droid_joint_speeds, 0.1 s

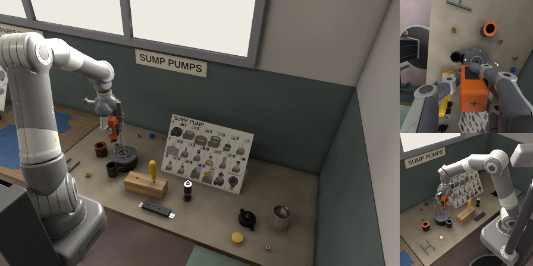R joints -42 18 -27 110 -6 61 -19, 533 161 273, 4 1 -100, 98 21 4, 35, tips 0 -22 175, 30 15 177, 0 37 178, -30 15 177. Torso joints 788. Base. Camera -296 -571 1029, 76 28 -59, 37 -93 4

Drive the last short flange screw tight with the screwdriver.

[0.00, -0.03, 0.00, 0.05, 0.00, -0.03, 0.01, 0.87, 0.000, 0.000, 0.000, 0.000, 0.000, 0.000, 0.000, 0.000, 0.000, 0.000, 0.000, 0.000, 0.000, 0.000, 0.000, 0.00]
